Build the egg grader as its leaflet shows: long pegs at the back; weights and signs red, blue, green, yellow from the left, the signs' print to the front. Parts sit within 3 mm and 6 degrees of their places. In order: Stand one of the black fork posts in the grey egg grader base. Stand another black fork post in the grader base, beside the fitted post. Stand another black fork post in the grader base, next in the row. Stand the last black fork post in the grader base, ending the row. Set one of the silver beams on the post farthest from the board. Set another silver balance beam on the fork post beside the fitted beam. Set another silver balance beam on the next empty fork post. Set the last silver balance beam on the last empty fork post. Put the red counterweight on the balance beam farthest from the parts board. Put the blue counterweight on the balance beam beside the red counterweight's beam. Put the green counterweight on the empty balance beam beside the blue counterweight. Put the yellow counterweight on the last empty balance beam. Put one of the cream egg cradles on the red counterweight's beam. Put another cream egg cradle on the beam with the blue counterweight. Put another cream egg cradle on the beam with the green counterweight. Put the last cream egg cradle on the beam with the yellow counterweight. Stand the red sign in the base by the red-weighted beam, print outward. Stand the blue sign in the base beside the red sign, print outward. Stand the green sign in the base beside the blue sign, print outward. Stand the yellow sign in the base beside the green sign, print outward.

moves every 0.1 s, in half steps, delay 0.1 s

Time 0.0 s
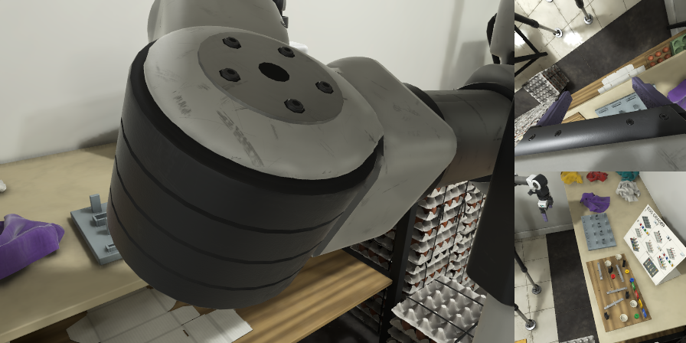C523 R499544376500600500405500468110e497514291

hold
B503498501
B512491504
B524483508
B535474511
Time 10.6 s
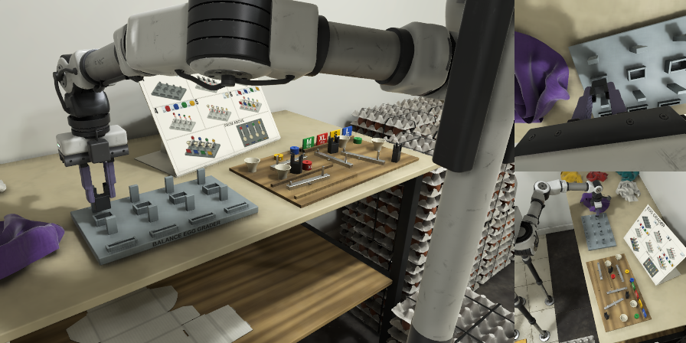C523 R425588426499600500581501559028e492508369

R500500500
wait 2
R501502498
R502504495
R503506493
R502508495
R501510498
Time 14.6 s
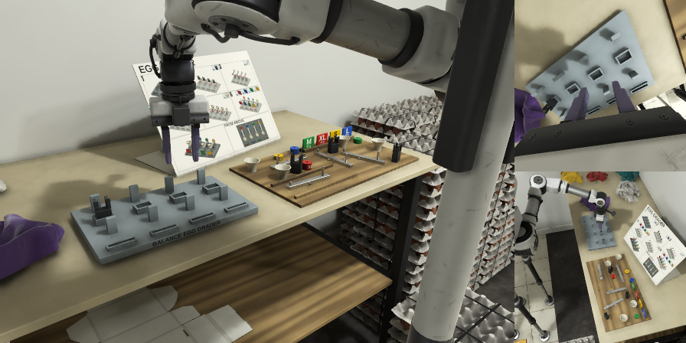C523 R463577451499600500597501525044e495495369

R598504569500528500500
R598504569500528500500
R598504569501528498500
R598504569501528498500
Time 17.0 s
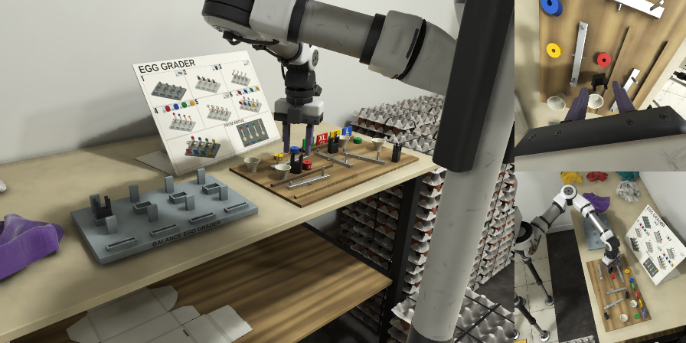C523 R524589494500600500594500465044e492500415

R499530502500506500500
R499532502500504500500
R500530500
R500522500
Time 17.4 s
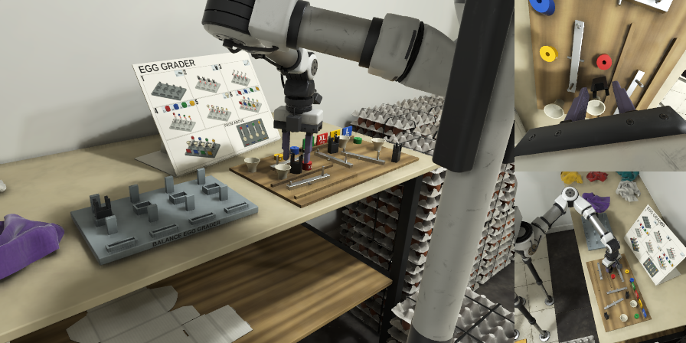C523 R524595494500600500592500461044e492503416

hold
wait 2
R500500500500500500476
hold
hold
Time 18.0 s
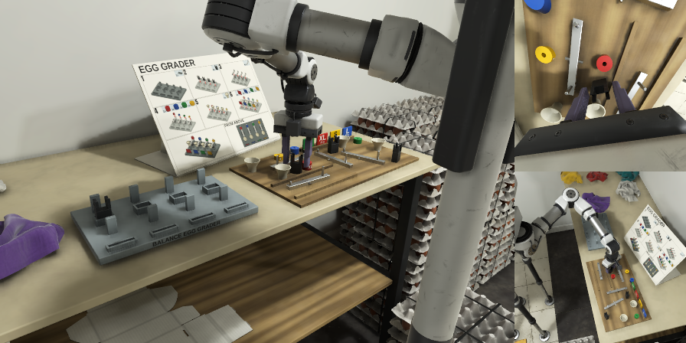C523 R524597494500600500592500461044e492505417

hold
hold
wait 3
R500480500
R497460497
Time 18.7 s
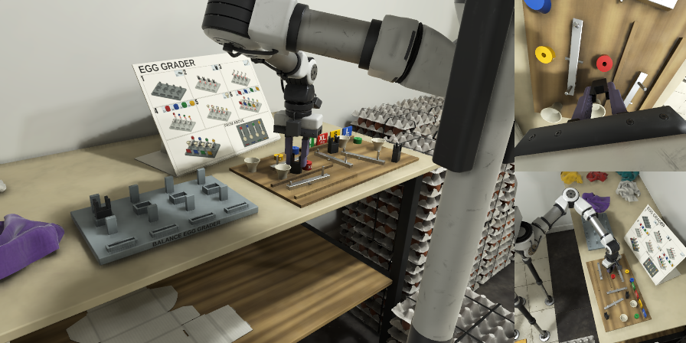C523 R524597494500600500592500461028e492505417

R481436488
R465428476500496500500
R444440463500484500500
R432464451500470500500
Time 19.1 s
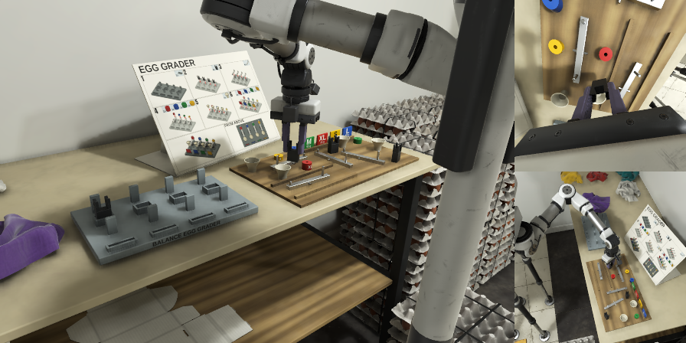C523 R520585492500600500593500462028e492498411

R418484442500464500500
R411492439500464500500
R405496437500464500500
R404498434498464499500
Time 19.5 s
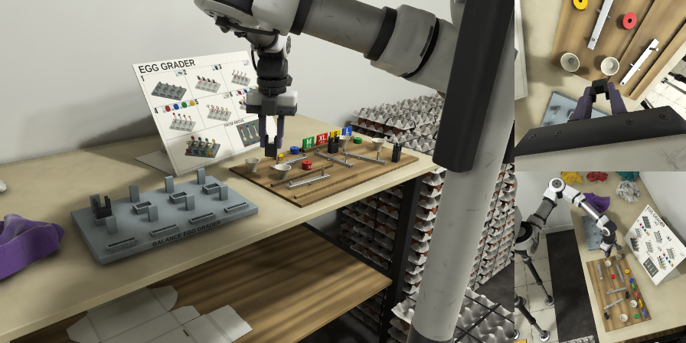C523 R505580481500600500599500484028e492495395

R406498435498466499500
R406498435499468502500
R406498435499466502500
R404498434500466500500
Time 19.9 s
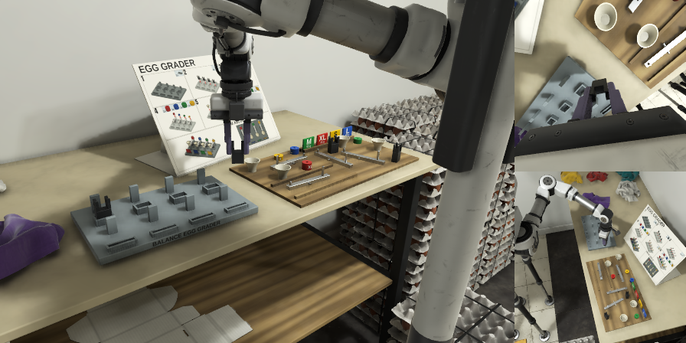C523 R486580467500600500600500508028e493494382

R404498434500466500500
R406498435500466500500
R406498435499466502500
R408500436499466502500
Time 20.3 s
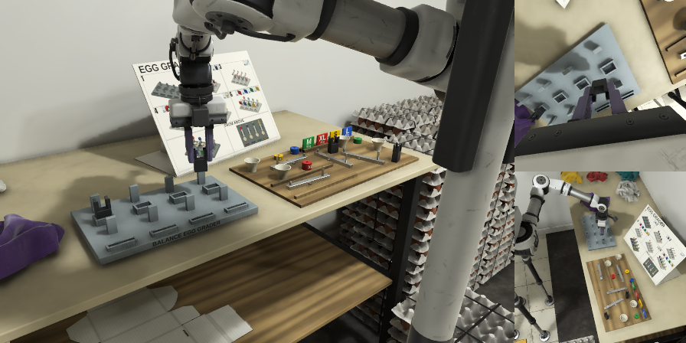C523 R466579454500600500595500532028e494495372

R416504442500466500500
R428506451500468500500
R443512460500476500500
R455518469499486502500
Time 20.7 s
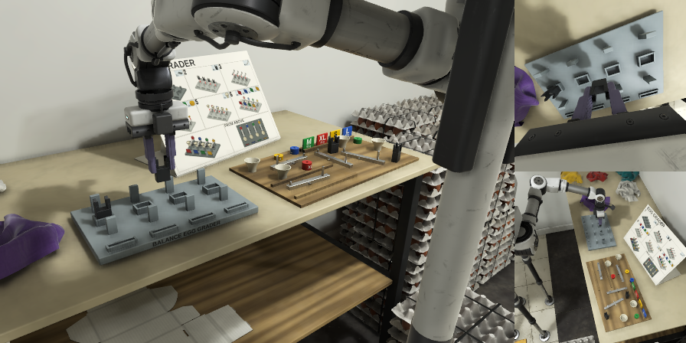C523 R449580442501600500585499553028e495497368

R468528477499492502500
R478534486
R490530493
R496520498
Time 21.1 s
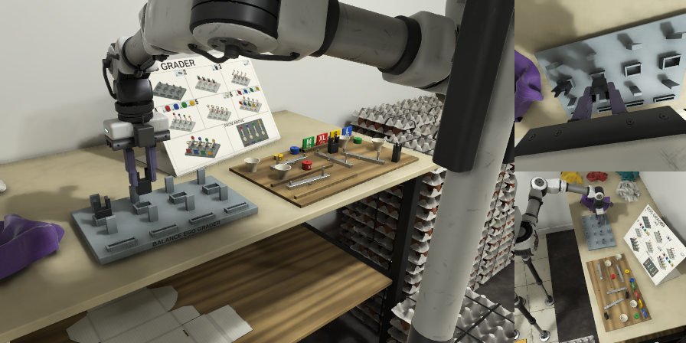C523 R442585437500600500581500559028e494501367

R500510500
hold
hold
hold
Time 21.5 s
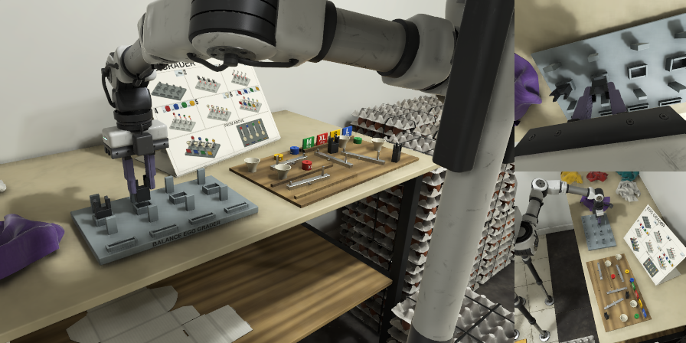C523 R442588436500600500581500559028e494502368

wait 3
R500502500
R500504500
R500508500
R500510500
R500512500
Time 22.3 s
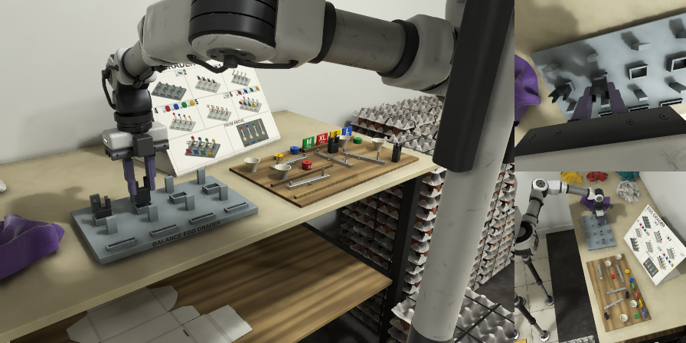C523 R442589436500600500581500559028e493503368

R500512500
R500512500
R500512500
R500512500
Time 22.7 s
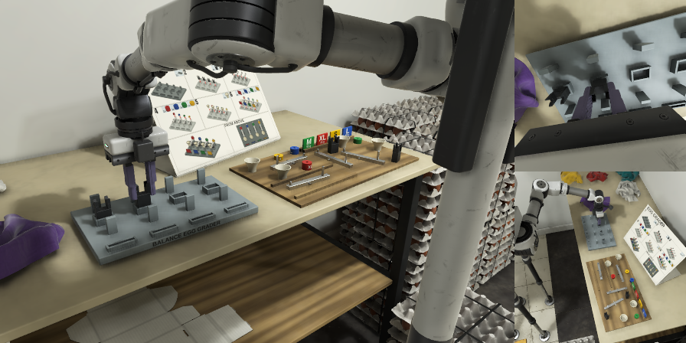C523 R442591436500600500581500559028e493504368

R500512500
R500510500
hold
hold
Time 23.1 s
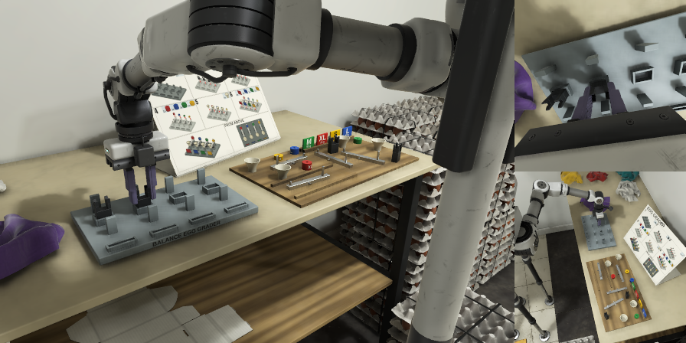C523 R442594436500600500581500559028e493505368

hold
R500500500500500500510
hold
hold
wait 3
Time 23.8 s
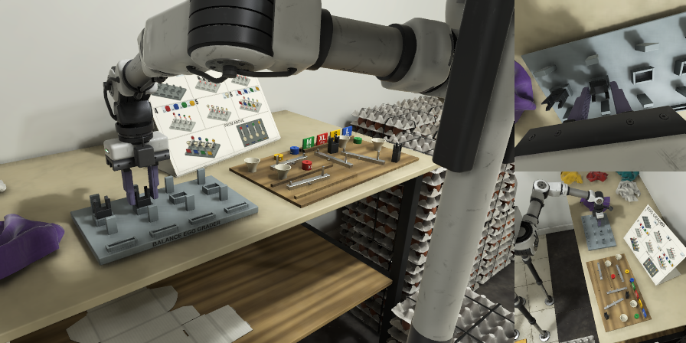C523 R442594436500600500581500559038e493506368

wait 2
R500480500
R502458501
R508430506
R519416517500502500506
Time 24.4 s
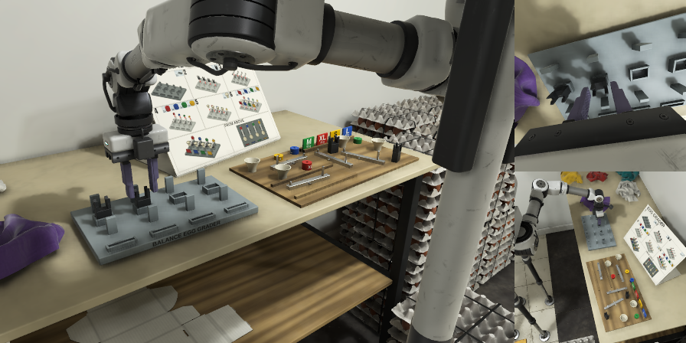C523 R442588437500600500581500559038e493503368

R542430538
R568458558
R584486572499504497500
R587496575
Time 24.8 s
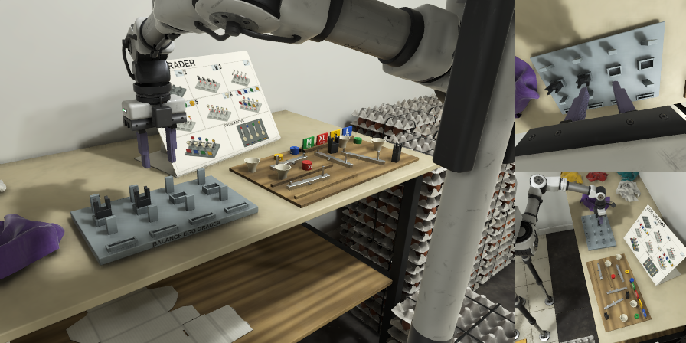C523 R452576445499600500581500558044e495495369

R588502573500504500500e492496534
R588502573500504500500e486518531
R586504573e484524537
R585506574501504498500
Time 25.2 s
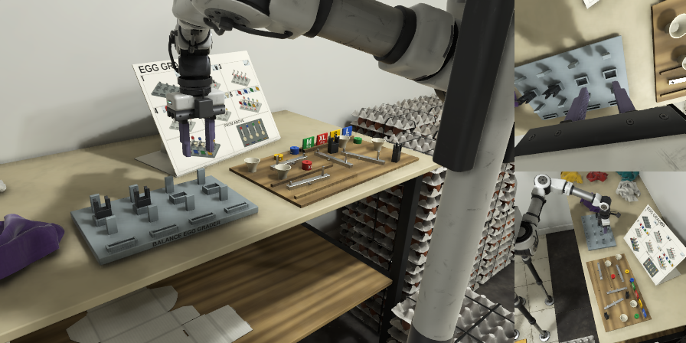C523 R470576460500600500583500556044e494494376

R587504575
R587504575500504500500
R587502575
R586504573500504500500
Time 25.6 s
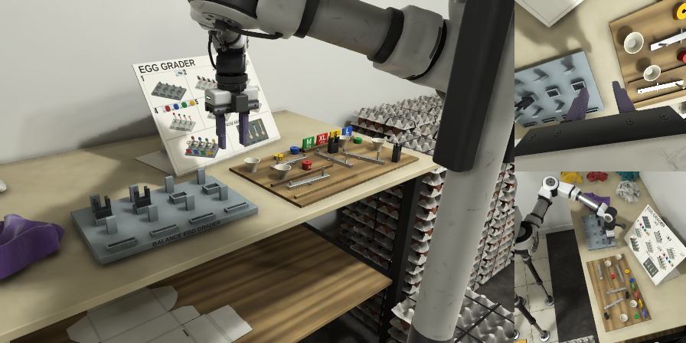C523 R487577476500600499584501554044e492495387

R586504573
R586504573501504498500
R587502575
R587504575500504500500
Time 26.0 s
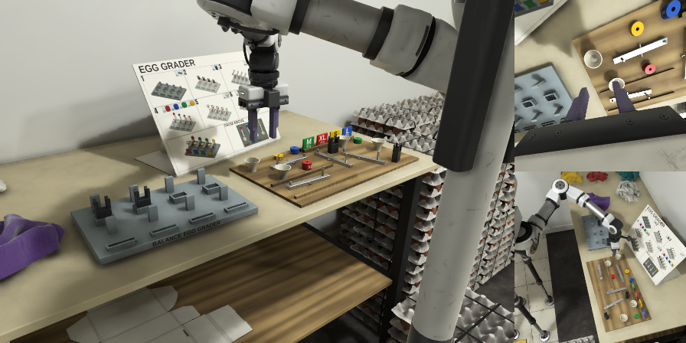C523 R505578491500600499586500552044e492495403

R585504574
R586504573502504501500
R586504573
R586504573501504498500
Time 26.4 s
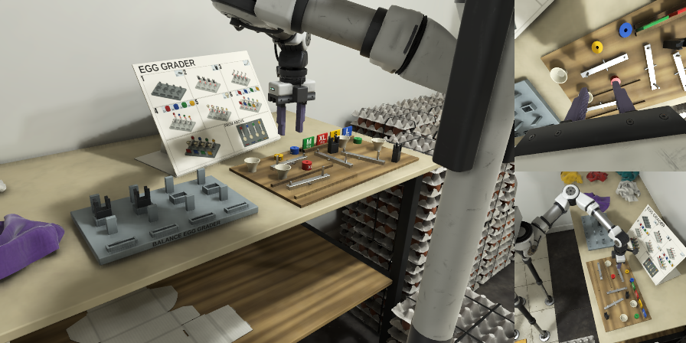C523 R522579506500600500587500550044e495496421

R585504574500504500500
R583504574500504500500
R581506568
R573510563503504499500
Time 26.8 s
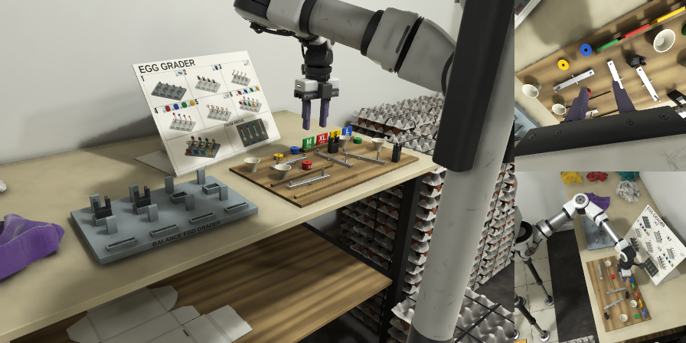C523 R540580521500600499588501548044e503498439

R562516553
R551522544500502500500
R535528530
R522532519
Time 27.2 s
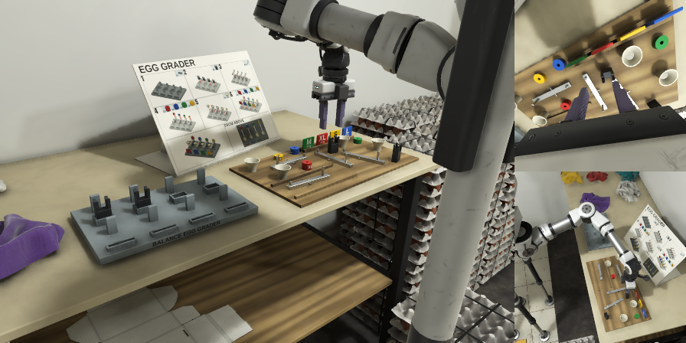C523 R552583531500600499589500546044e511502452

R509528508
R504520502
R500512500
hold
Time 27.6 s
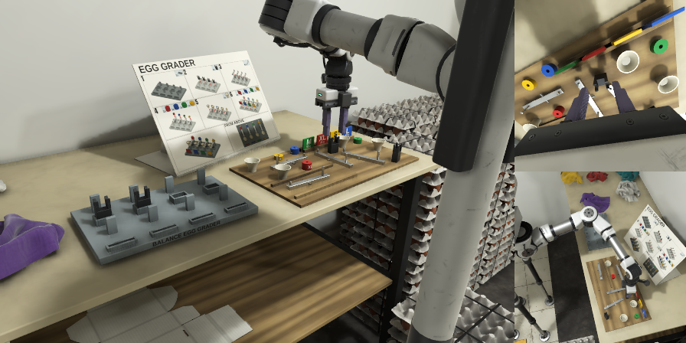C523 R554588533500600500589500546044e513506456

hold
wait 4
R500508500500498500500
R503520499500496500500
R504530500500496500500
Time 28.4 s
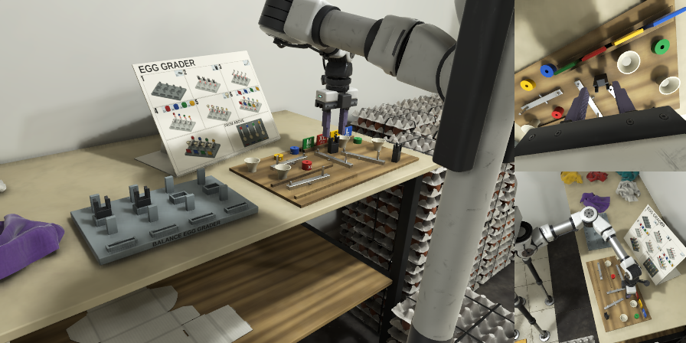C523 R554590533500600500588500547044e513506456

R504532500
R500528500
R498520499
R500510500
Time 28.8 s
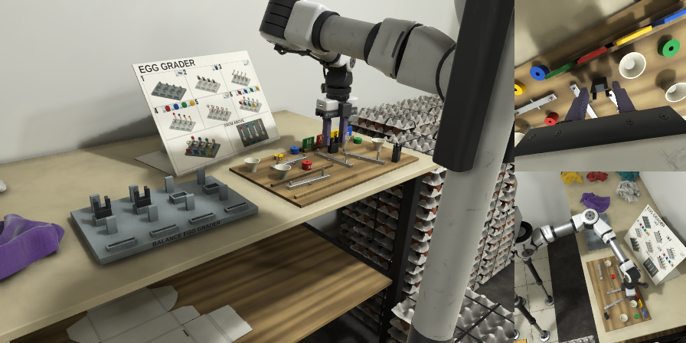C523 R554596533500600500588500548044e514509457

hold
hold
R500500500500498500476
hold
hold
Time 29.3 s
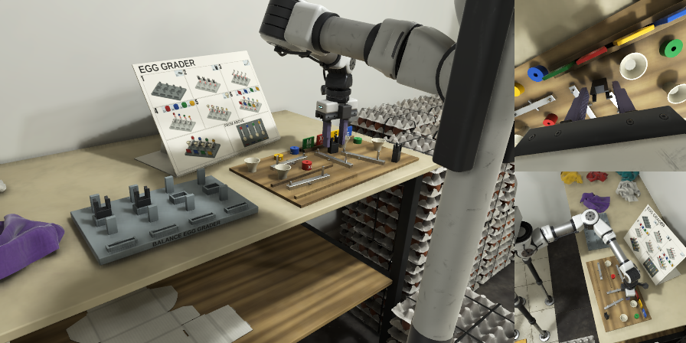C523 R554596532500600500588500548044e514510457

hold
hold
hold
hold
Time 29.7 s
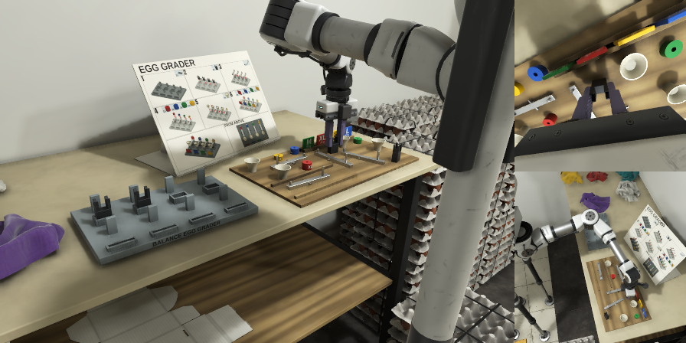C523 R554596532500600500587500549028e514510457

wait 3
R496480498
R489460491
R465450470
R439458445500498500500
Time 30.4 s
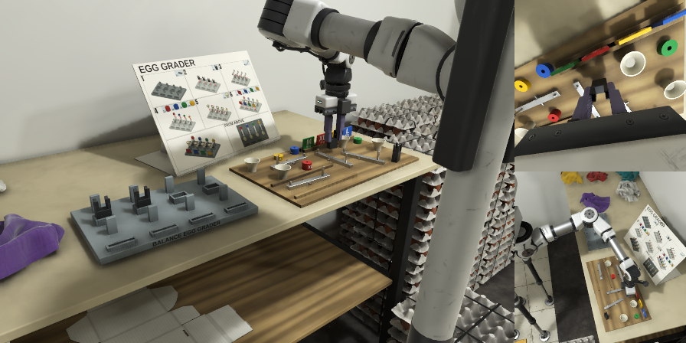C523 R553591531500600500587500549028e513508456

R418470429
R413482425500496500500
R412490422
R412492422498496499500
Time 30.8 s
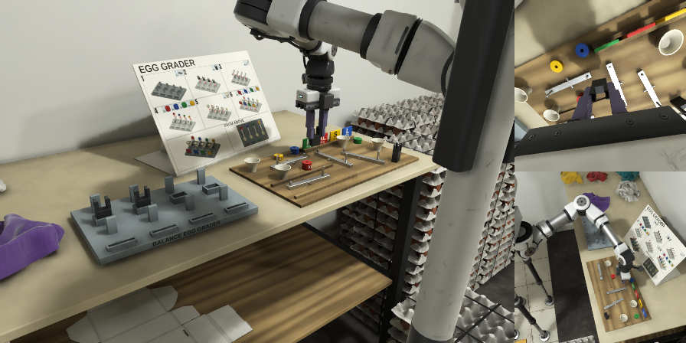C523 R537586517500600501586500551028e503501441

R410492421
R412494422498496499500
R412494422
R411492424500496500500
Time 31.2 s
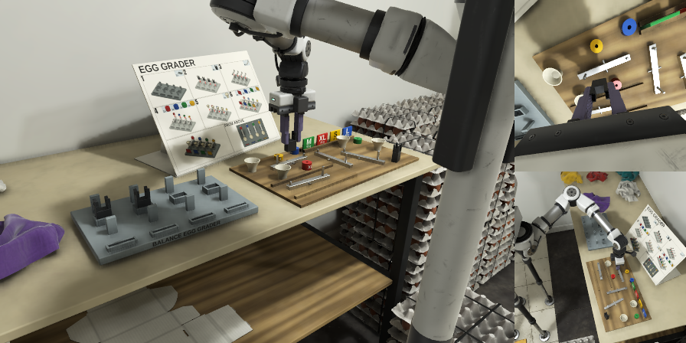C523 R519584501500600500585500553028e495498421

R410492421
R410492421500496500500
R412494422
R411492424499496502500
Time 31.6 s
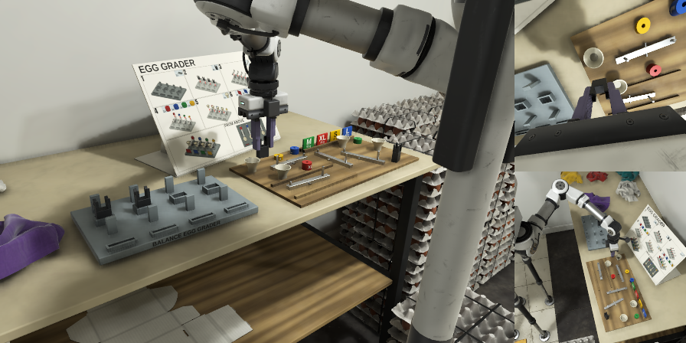C523 R500583485500600501584499554028e491496402

R411492424
R410492421498496499500e504506425
R410494421498496499500
R411494424
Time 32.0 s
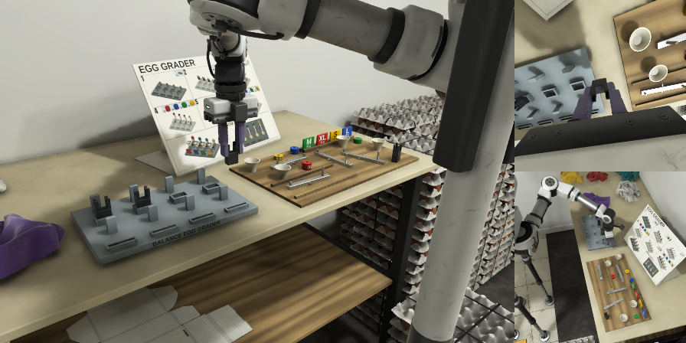C523 R482581469501600500583500556028e492495386

R416496428499498502500
R423500431500496500500
R432506440
R443514451500498500500
